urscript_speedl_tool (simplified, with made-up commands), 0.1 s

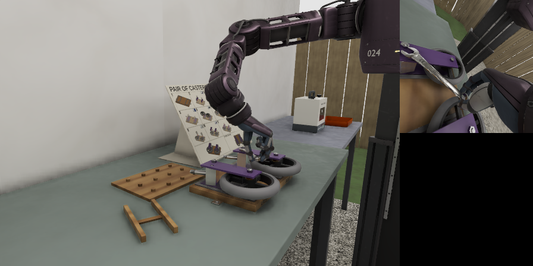R 152 210 694, 4 100 1, 99 -4 15, 12, tips 12 26 105, 20 51 105, 6 51 105, -8 36 47, -18 35 43. Base. Camera 307, 0 21 98, 100 -1 0

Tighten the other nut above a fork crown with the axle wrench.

speedl(in_tool([0.001, 0.021, 0.000, 0.03, 0.01, -0.05]), a=5)
rq_move(255)
set_thumb([0.000, 0.000, 0.000])
set_index([0.000, 0.000, 0.000])
set_middle([0.000, 0.000, 0.000])
set_ring([0.000, 0.000, 0.000])
set_little([0.000, 0.000, 0.000])
set_base([0.000, 0.000, 0.00])
